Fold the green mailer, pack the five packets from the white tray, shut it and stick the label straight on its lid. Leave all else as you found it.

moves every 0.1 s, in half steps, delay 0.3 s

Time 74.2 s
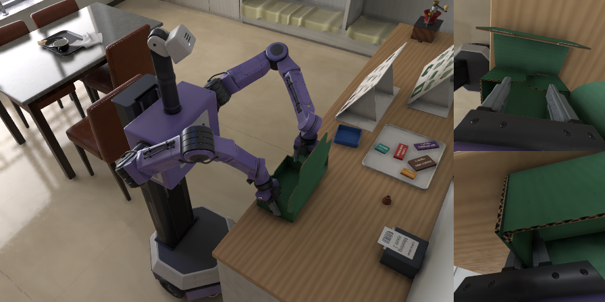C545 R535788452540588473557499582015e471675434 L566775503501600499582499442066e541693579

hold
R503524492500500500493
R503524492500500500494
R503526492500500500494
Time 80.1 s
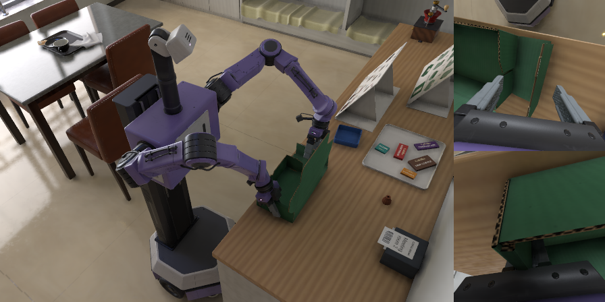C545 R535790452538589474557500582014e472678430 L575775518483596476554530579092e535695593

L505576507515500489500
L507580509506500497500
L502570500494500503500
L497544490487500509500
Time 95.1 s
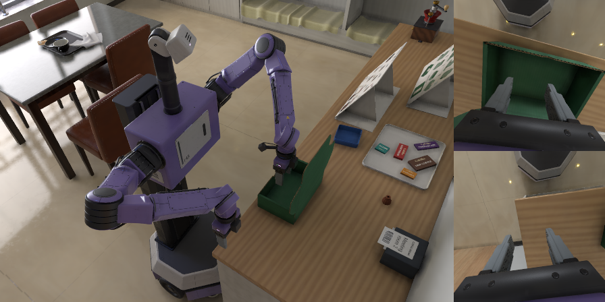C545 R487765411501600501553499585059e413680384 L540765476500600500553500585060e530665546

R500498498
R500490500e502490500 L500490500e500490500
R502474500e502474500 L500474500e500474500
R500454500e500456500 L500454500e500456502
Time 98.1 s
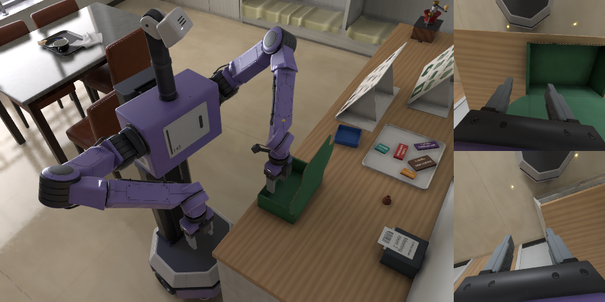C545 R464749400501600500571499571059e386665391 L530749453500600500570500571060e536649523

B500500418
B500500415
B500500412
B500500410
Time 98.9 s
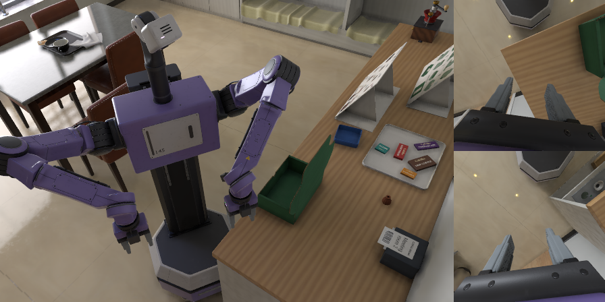C545 R414749396501600500594499534059e339665421 L496749415500600500594500534060e531649476

B500500407
B500500408
B500500409
B500500411
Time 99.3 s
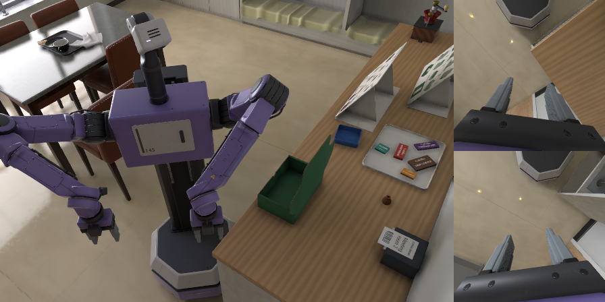C545 R386749404501600500600499509059e320665447 L470749401500600500600500509060e520649452

B500500413
B500500417
B500500420
B500500425
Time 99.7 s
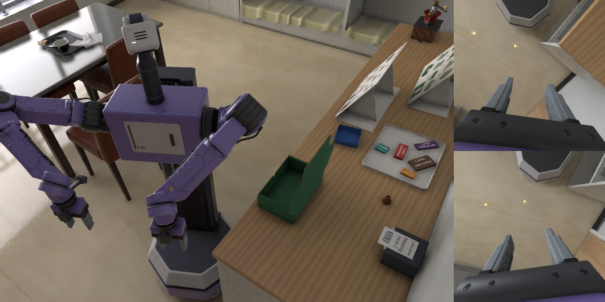C545 R361749418501600500599499483059e308665477 L442749395500600500599500483060e503649431

B500500429
B500500434
B500500439
B500500445
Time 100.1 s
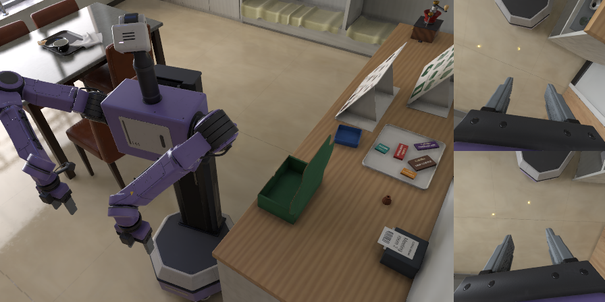C545 R343749436501600499592499462059e304665505 L416749395500600500592500462060e484649417

B500500451
L502500498 B500500457
B500500463
R502500498 L502500498500498500500 B500500469
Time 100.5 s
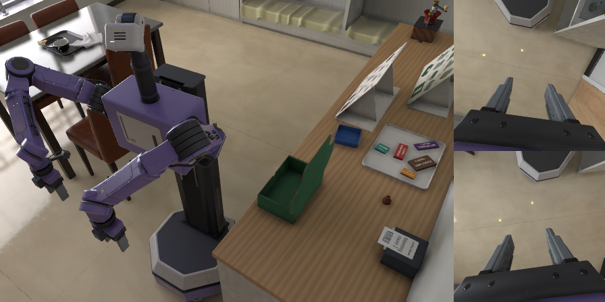C545 R331749452500600499585499447059e305665527 L397749399500600500584500446060e467649409

B500500476
B500500484
L502500498 B500500491
R500498498 B498500497
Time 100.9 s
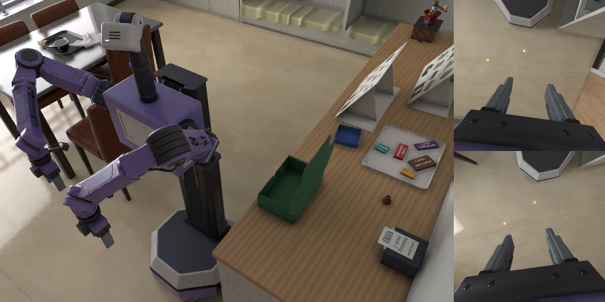C545 R326749463500600499578499438059e307665540 L385749403500600500578500438060e456649406

B494500500
B486500501
B477500500
B468500500
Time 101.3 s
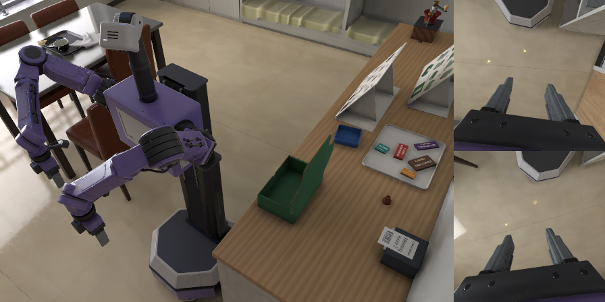C545 R325749466500600499576499435059e309665544 L382749405500600500577500436060e453649405

B460500500
B453500500
B446500500
L502498502 B440500500
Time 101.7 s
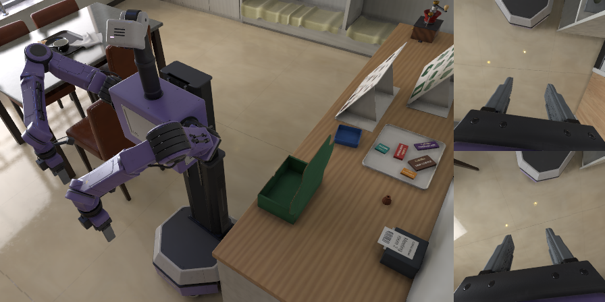C545 R330749472500600500576499435059e314665550 L387750410500600500577500436060e458649411

B435500500
B430500500
B427500500
R502500500 B424500501
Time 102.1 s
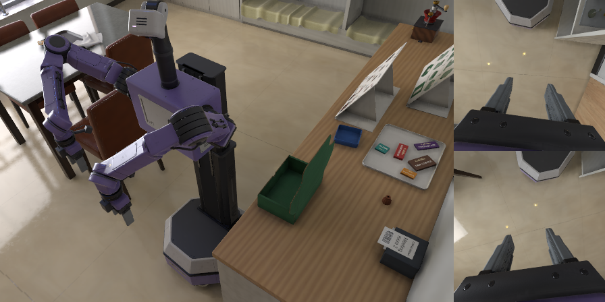C545 R343749488500600500576499435059e327665565 L401750426500600500577500436060e472649427

B422500500
B421500500
B422500500
B424500500
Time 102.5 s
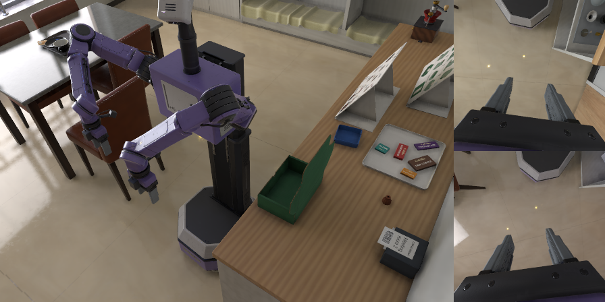C545 R362749510500600499576499435059e345665587 L419749448500600500577500436060e490649449

B426500500
B429500500
B433500501
B438500500
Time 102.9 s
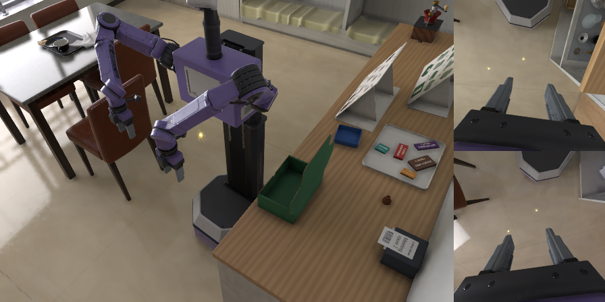C545 R382749534500600499576499435059e365664611 L440749472500600500577500436060e510649473

B444500500
B451500500
B458500500
B465500500
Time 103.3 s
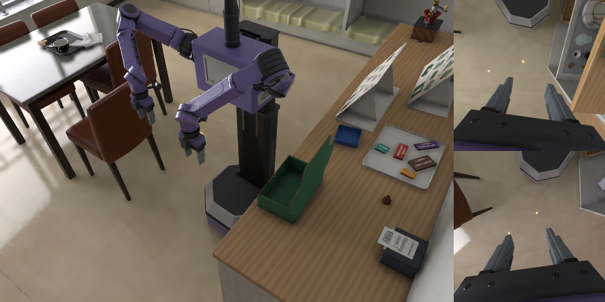C545 R399749554500600499576499436059e383664631 L457749493500600500577500436060e528649493

B474500500
B482500500
hold
B497500504
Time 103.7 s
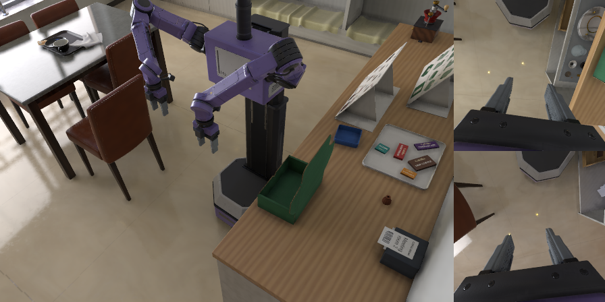C545 R411749568500600499576499435059e394664645 L468749506500600500577500436060e539649507

B500500514
B500500528
L504500500 B501500543
R504498498 B500500555
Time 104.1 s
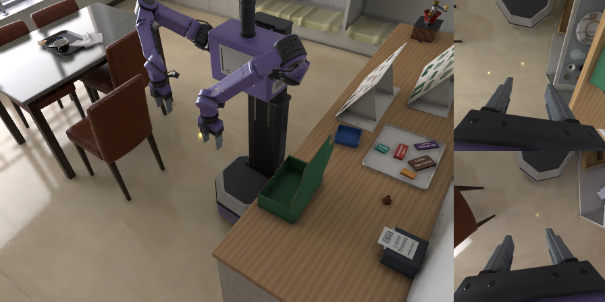C545 R414749571500600499576499436059e397664648 L472749510500600500577500436060e542649510

L504500498 B500500565
B500500573
R502500498500498500500 L502500498 B500500579
B500500582
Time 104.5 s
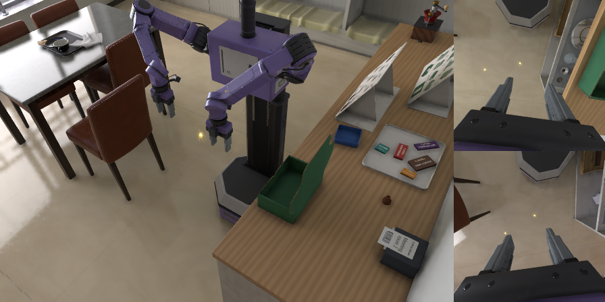C545 R419749560500600499583499444059e394665635 L482749505500600500583500444060e553649513

L504500500 B500500583
B500500582
B500500579
B500500572
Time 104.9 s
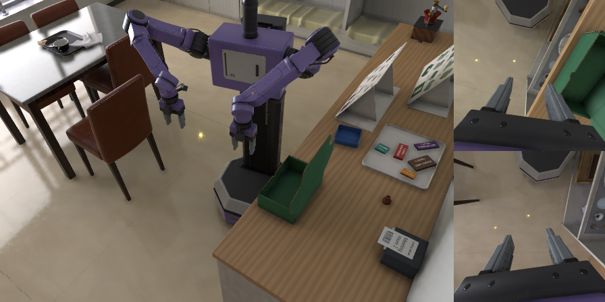C545 R432749540501600499593499463059e393664608 L506749500500600500593500463060e573649523

B500500563
L498500500 B500500553
R498498502 B500500541
B500500528
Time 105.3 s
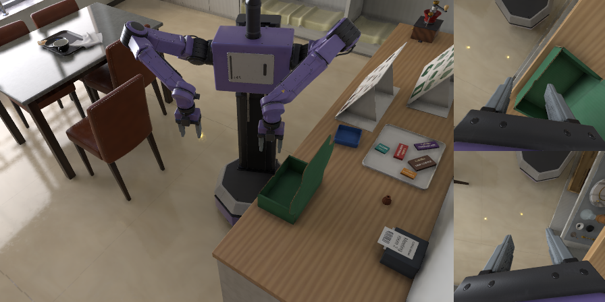C545 R451749523501600500599499484059e397664581 L532749500500600500599500484060e592649537

R496500502 L496500500 B500500513
R496500502500502500500
hold
hold
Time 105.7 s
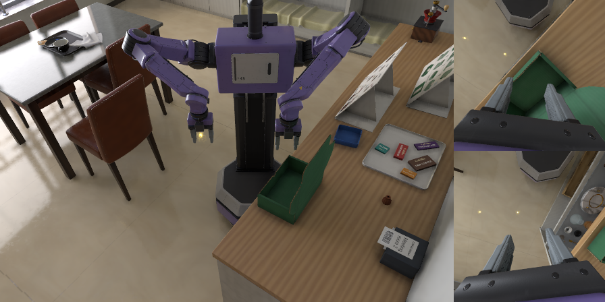C545 R462749515500600500600499497059e402664566 L546749502500600500600500496060e601649546

hold
hold
L525512516500492500500
L549524533500484500500
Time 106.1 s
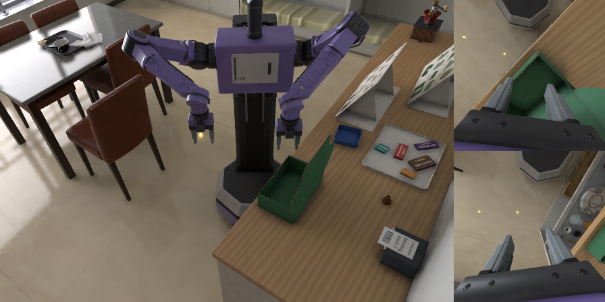C545 R462749515501600500600499496059e402664566 L546749503500600500600500497060e601649547

L581540554500472500500
L604550568500464500500e558488548
L625560582500456500500e565490556
L640568590500452500500
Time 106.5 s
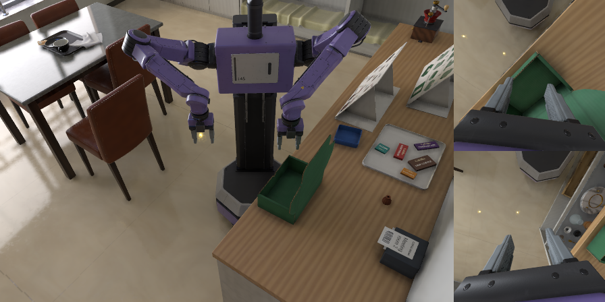C545 R462749515501600500600499496059e402664566 L548751504500600500600500500060e602648548

L652568589500448500500
L663562582502446500500e565496574
L675548567502444500500e569502581
L684538549502442498500e570508587
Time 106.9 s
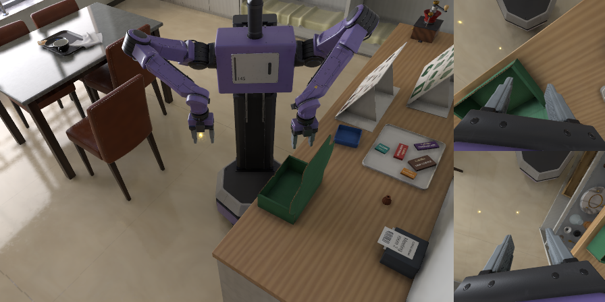C545 R462749515501600500600499496059e402664566 L565759515500600500598500520060e612647555

L689530536500442498500e549502577
L694526530500442498500e519492554
L697522524500442498500e499486530
L701520523500442496500e493490509
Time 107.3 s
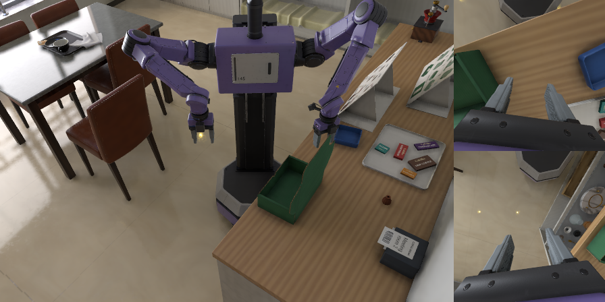C545 R462749515501600500600499496059e402664566 L590767525499600500588501547060e622647567

L703518521500442496500e498502496
L705518521500442496500e507514487
L705520521500442496500e516526477
L705520521500442496500e523536468
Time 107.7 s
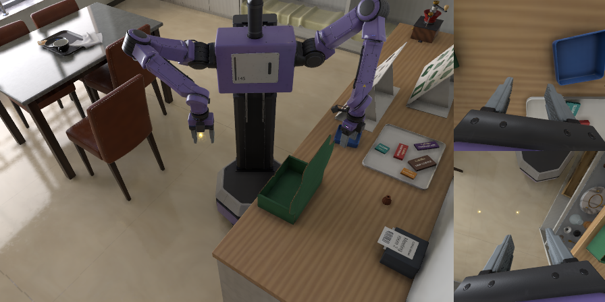C545 R462749515501600500600499496059e402664566 L619771530498600500571501571060e626646575

L703518519500442496500e530548461
L703518519500444498500e541560468
L701518519500444498500e554576481
L699518519498444498500e565590496
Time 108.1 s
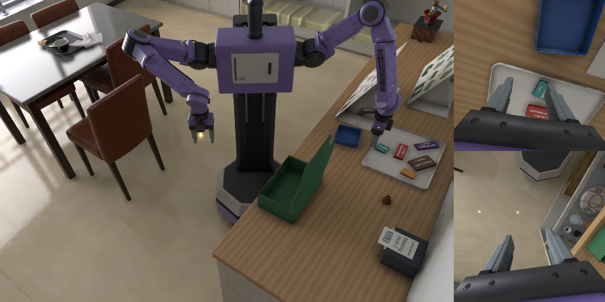C545 R462749515501600500600499496059e402664566 L648775533499600500546501589060e628649573

L691518520498446498500e564598504
L679516519498448498500e562606506
L657514515500456498500e554608505
L631510512500462496500e546600506
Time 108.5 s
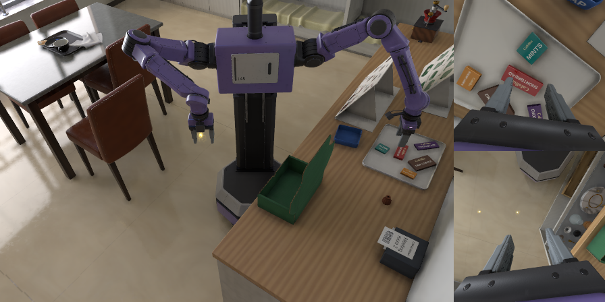C545 R462749515501600500600499496059e402664566 L678778536499600500518500598060e635659570

L590506508500474496500e529572507
L552502507e518542506
Le506516501
L508496499
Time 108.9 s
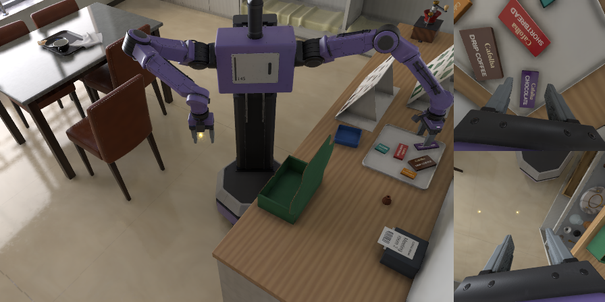C545 R462749515501600500600499496059e402664566 L703781539499600500493500600060e644675571

hold
hold
L500526500500500500493
L500550502
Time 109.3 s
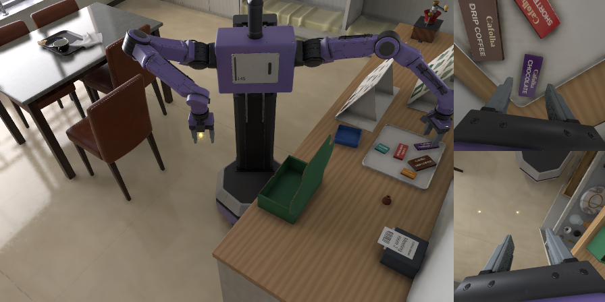C545 R462749515501600500600499496059e402664566 L709781540500600500487500599060e646680571

L498568502
L500566500
L500546500
L500526500498500500460
